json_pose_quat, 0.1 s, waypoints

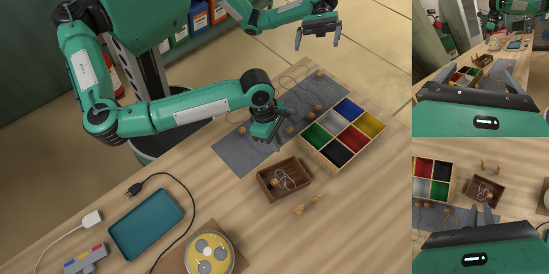R 755 -49 178, 40 11 -91, 28 -96 0, 15. L 602 312 214, 50 -86 -10, -82 -43 -38, 110. Camera 920 -420 861, -41 31 -86, 67 74 -5
{"right": {"position": [0.755, -0.049, 0.178], "rotation": [0.029, -0.967, -0.140, -0.212], "gripper": 0.015}, "left": {"position": [0.602, 0.312, 0.214], "rotation": [0.215, 0.558, -0.490, 0.634], "gripper": 0.110}}

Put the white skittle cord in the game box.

{"done": true}
